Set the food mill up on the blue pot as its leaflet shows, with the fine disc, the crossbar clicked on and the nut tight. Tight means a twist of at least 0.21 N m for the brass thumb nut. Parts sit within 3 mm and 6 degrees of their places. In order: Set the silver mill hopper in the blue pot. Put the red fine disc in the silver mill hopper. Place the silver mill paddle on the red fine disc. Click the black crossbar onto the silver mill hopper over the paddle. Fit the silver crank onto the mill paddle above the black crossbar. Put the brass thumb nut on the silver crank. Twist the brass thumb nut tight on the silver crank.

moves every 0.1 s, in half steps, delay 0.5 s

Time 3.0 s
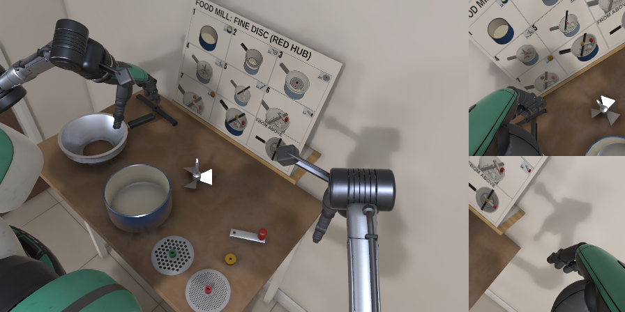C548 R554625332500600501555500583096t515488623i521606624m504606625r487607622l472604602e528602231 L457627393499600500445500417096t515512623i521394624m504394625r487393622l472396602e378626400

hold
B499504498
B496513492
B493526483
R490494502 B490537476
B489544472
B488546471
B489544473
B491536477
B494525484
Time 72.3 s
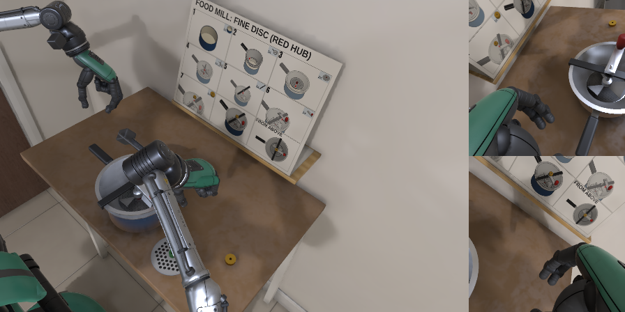C548 R496654354501600498571500571039t515520625i523574625m507574625r490540566l479539560e505625256 L424647418480593470405474484040t515481625i524426625m506426626r490460566l479461559e329611414

R523598485502502500500
R510586492
R504566496
R500536500
hold
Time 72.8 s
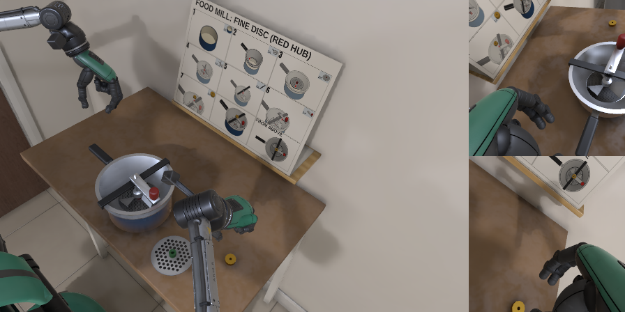C548 R514672344500600498571501570039t515520625i523574625m507574625r490540566l479539560e500624241 L424647418480593470405474484040t515481625i524426625m506426626r490460566l479461559e329611414

R500500500
hold
hold
R500508500
R498516500502500502500
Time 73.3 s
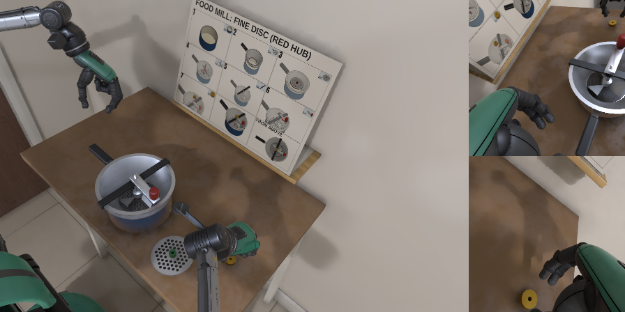C548 R516689343499600499572501569039t515520625i523574625m507574625r490540566l479539560e500628241 L424647418480593471405474484040t515481625i524426625m506426626r490460566l479461559e329611414

R498526500
R498528498502502500500
R498526498
R500522500
R500520500
R500516500
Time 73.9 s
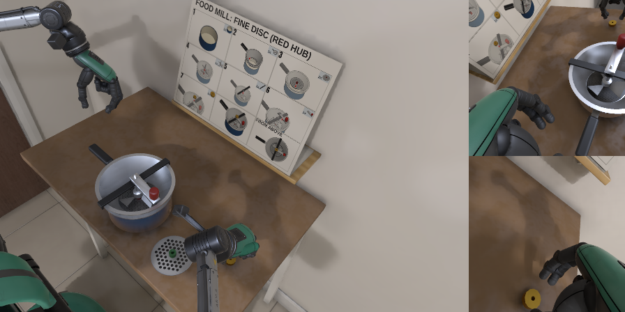C548 R516692342499600500572501569039t515520625i523574625m507574625r490540566l479539560e500628241 L424647418480593471405474484040t515481625i524426625m506426626r490460566l479461559e329611414

R498510500
hold
hold
Rt500504500i500498500m500497500
Rt500509500i500492500m500492500
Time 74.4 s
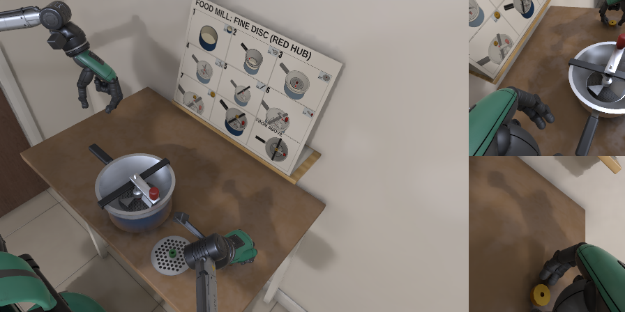C548 R516698342499600500573500569039t515520625i523574625m507574625r490540566l479539560e499630242 L424647418480593471405474484040t515481625i524426625m506426626r490460566l479461559e329611414

Rt500512500i500488500m500488500
Rt500504499i500499500m500498500
Rt501511497i499497499m499496498r500500498l500501498
Rt501519493i499493497m499492496r500500497l501500497
R500496500t502521493i499489497m499489495r500500497l501500497
R500482500t501519494m500489496r500500497l501500497
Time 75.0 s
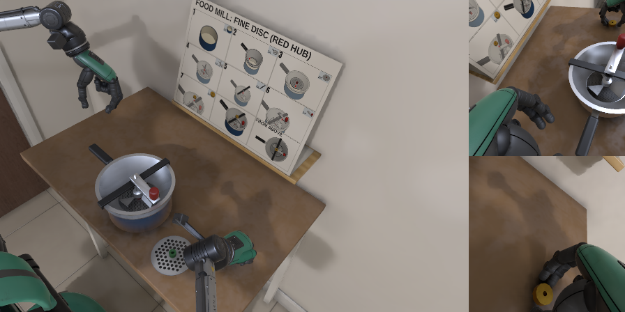C548 R516698342499600501573500569028t515526625i524569625m507568625r490540566l479539560e499631242 L424647418480593471405474484040t515481625i524426625m506426626r490460566l479461559e329611414

R502464500t501515496i499492498m500490497r500500497
R502450500t500512497i499494499m500492498r500500497l500500498
R500444500r500500497l500500498
R500446500t500513496l500501498
R502452500i499494498m500493497r500501497l500501498
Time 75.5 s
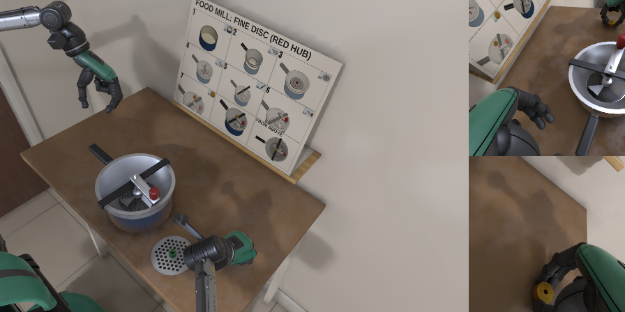C548 R516698342499600500573500569020t516531623i524566625m506566625r490540563l479539557e499630241 L424647418480593471405474484040t515481625i524426625m506426626r490460566l479461559e329611414

R500472500
hold
R500498500r499501499l500501499
hold
hold
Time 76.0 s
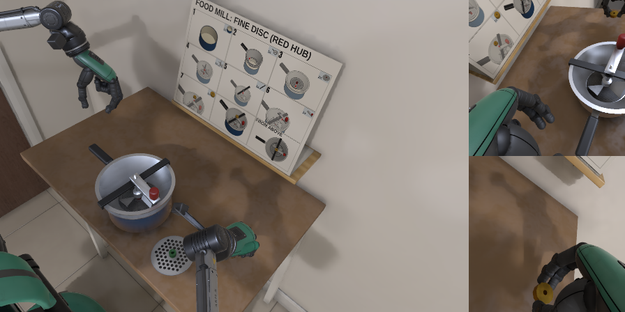C548 R516685342499600501573500569020t515530624i524565625m506566625r490540559l479540553e499626240 L424647418480593471405474484040t515481625i524426625m506426626r490460566l479461559e329611414

Rr500501499l500501499
R498488500500496500500
R498466502500488500500
R492436506500480500500
R482414509500472500500
R465406519500466500500t500514495m500492497r500501500
R449410530500464500500t500517495i499493498m500491497e509490516
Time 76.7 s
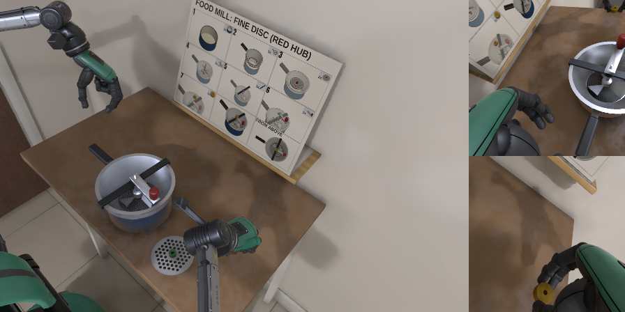C548 R516683342499600500573500569020t515530624i524565625m506566625r490542556l478542551e499626240 L424647418480593471405474484040t515481625i524426625m506426626r490460566l479461559e329611414

R431424542500464500500t500514496i499494498m500492497e517498537
R418442547500462500500t500515496i499493498
R408462551500462500500t501515495
R406474555502464500500t501513496i499495499m500493497
R402486557502464500500
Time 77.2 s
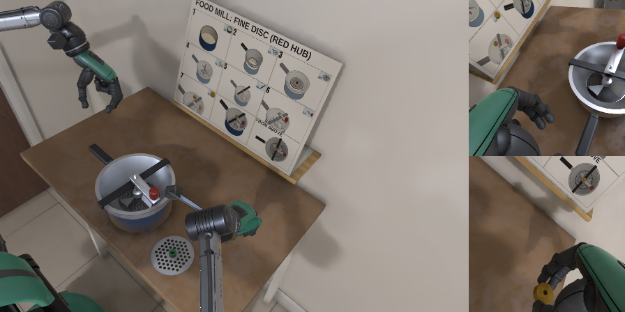C548 R511665345499600500555500583020t515530624i524565625m506566625r490543556l478542551e500622240 L424647418480593471405474484040t515481625i524426625m506426626r490460566l479461559e329610414

R402494557500462500500
R400500557500462500500e509520586
R402504557500464502500e503516586
R402508555502464502500t501514496i499493498m500492497
R404512553502464500500t501516495i499492498m500491497
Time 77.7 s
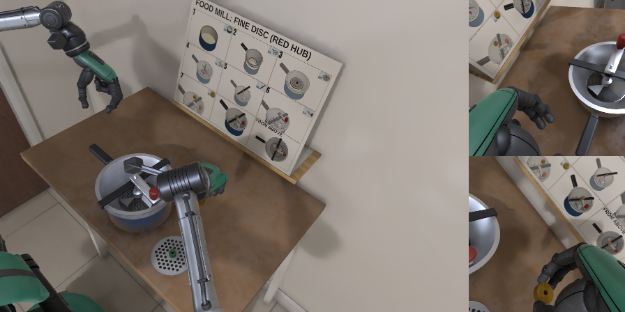C548 R489653358500600501526499597020t515530624i523565625m506566625r490543556l478542551e505626256 L424647418480593471405474484040t515481625i524426625m506426626r490460566l479461559e329610414

R418522545502468500500t501518494i499491497m500490496
R441530534502474500500t501519494m500489496
R465528519502484500500i499491497
R486514506500492500500
Rt501513496i499495498m500493497
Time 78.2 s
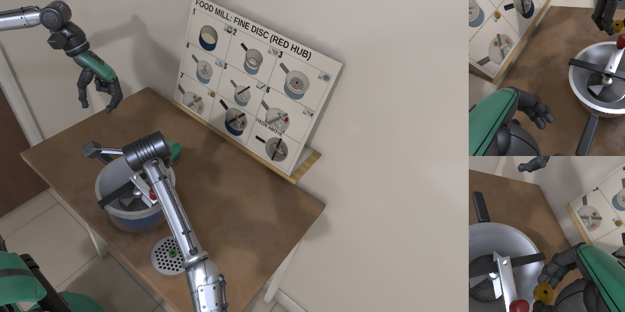C548 R464654372499600501493499600020t515530624i523565625m506566625r490543556l478542551e505631279 L424647418480593471405474484040t515481625i524426625m506426626r490460566l479461559e329610414

hold
Ri499495499
R500504500502500502500
R500510498502500504500
R502514498502500504500
